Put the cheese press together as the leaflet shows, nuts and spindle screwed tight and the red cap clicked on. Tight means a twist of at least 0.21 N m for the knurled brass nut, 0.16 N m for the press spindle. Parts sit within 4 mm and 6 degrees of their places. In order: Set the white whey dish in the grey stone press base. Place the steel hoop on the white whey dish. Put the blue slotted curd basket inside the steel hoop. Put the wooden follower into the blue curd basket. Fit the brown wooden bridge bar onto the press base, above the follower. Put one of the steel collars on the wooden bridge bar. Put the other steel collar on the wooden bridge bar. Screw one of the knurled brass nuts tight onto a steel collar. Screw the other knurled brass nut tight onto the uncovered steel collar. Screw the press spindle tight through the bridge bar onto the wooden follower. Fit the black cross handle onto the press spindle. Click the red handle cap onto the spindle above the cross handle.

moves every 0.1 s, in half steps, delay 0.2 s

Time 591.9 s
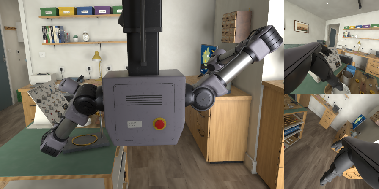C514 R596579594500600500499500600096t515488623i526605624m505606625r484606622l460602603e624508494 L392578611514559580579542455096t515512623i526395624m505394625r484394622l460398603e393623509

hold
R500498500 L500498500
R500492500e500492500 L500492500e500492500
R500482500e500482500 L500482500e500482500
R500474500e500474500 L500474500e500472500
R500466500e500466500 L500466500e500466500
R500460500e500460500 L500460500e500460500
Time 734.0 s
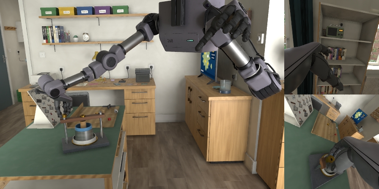C514 R390603562500600500535500594023t515528624i522566625m505567625r488543556l472540551e454532565 L541502396434559454476542588096t515512623i526395624m505394625r484394622l460398603e613548469

R499500498500470500500i500501500m500501500
R501500497500444500500t500499500i500502500m500502500
R504502498500424500500t500495500i500504500m500504499r500499502l500499502
R504502498500408500500i500503500r500498506l500499504
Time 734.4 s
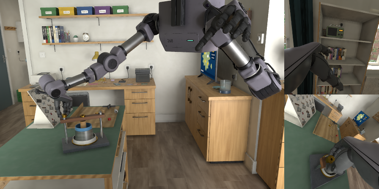C514 R390603562500600500527500596026t515527624i522568625m505569626r488543556l472540551e456535567 L541502396434559454476542588096t515512623i526395624m505394625r484394622l460398603e613548469

R502500499500398500500m500502500r500497507l500499504
R504502500500392500500m500499500r500498506l500499505
R503500501500390500500r500499504l500499504
R503500501500388500500m500499500r500500503l500499503
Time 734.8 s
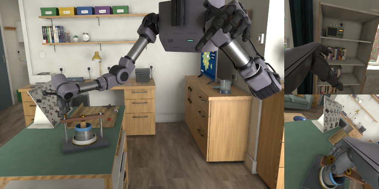C514 R390603561501600500467501594034t515523624i523571625m505573625r489541561l473539554e470554578 L541502396434559454476542588096t515512623i526395624m505394625r484394622l460398603e613548468

R502500504498388501500l500499502
R503500501498392501500
R502500504498390501500
R501500502498390501500
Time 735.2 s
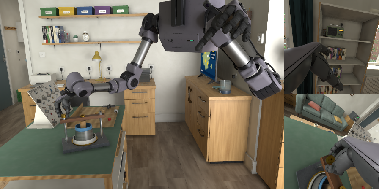C514 R391603561501600500407501536034t515522624i523571625m505571625r489540566l473538559e482565601 L541502396434559454476542588096t515512623i526395624m505394625r484394622l460398603e613547468

R501500502498390501500
R501498502497388499500
R499498503497390499500t500501500i500498500m500499500
R497498504496390497500t500504500i499495500m500495500
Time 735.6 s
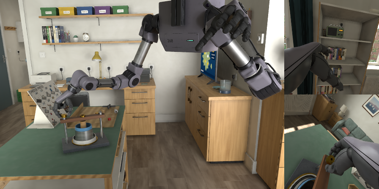C514 R391603562500600501405500469034t515522624i523571625m505571625r489540566l473537559e481563616 L541502396434559454476542588096t515512623i526395624m505394625r484394622l460398603e613547468

R497498504496398497500t500507500i499494500
R497496504497430499500i499494500m500495500
R501498502497466499500t500503501i500499500m500501500
Rt500505499i500495499m500497499
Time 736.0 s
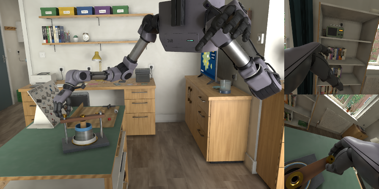C514 R391603562500600501453501412026t515526624i522567626m505568625r489540566l473537559e469554628 L541502396434559454476542588096t515512623i526395624m505394625r484394622l460398603e613548469

R498500501499508498500t501518494i499488496m500490496r500500498l500501498
R500502500499546498500t503529488i499482493m500484493r500500497l500500497
R499502498500580500500t503531487i498481493m500483493r500500497
R499500498501600502500t504532486i498481493m500483493r500500497l500500498
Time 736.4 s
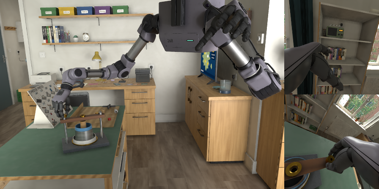C514 R391603562500600500465500406023t515529624i522566626m505567625r489540565l473538559e467552629 L541502396434559454476542588096t515512623i526395624m505394625r484394622l460398603e613548469

R499500498501606502500t504531487r500500497l500500498
R499500498501604502500r500500497l500500498
R499500498501606502500r500501497l500500498
R497500499500604500500
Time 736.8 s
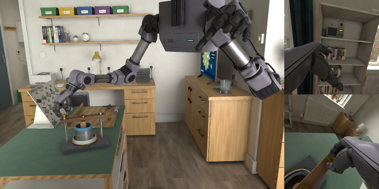C514 R391603562500600500416500445021t515530624i522565625m505566625r489540561l473538555e477560623 L541502396434559454476542588096t515512623i526395624m505394625r484394622l460398603e613548469

R497500499502604499500r500501498l500501498
R497500499503606501500
R498500501503604501500i498482494r500501498l500501498
R498500501502606499500
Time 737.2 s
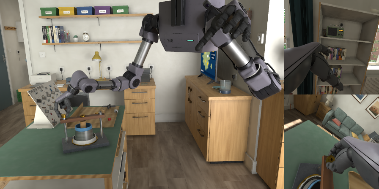C514 R391603561501600499401501516021t514530624i522565625m505566625r488541558l473538553e482565604 L541502396434559454476542587096t515512623i526395624m505394625r484394622l460398603e613548469

R498498501502602499500
R500498500502588499500t508530488i499484495r500501499l500501499
R501498502502572499500t509529488m500484494
R501498502502564499500t510528489i499485495
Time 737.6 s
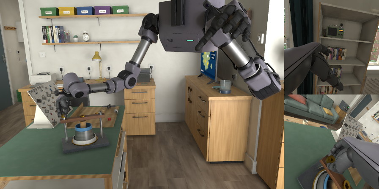C514 R390603561500600499443501582020t510530623i522564625m505567625r488542556l473539551e474558582 L541502396434559453476542587096t515512623i526395624m505394625r484394622l460398603e613548469

R501500502502558499500t510527490m500485494
R503500501500536500500t511526490i499486495
R503500501499516498500t511525491i499487496m500485494
Rt512525491m500486494
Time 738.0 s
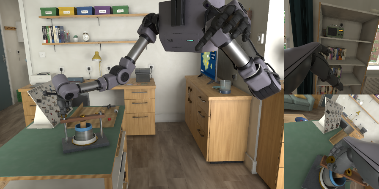C514 R390603561499600500482500598021t510530623i522564625m505567625r488543555l472540551e467550575 L541502396434559454476542587096t515512623i526395624m505394625r484394622l460398603e613548469

Rt512525491
R503500501500504500500
R503500501500520500500
R504500500499532498500
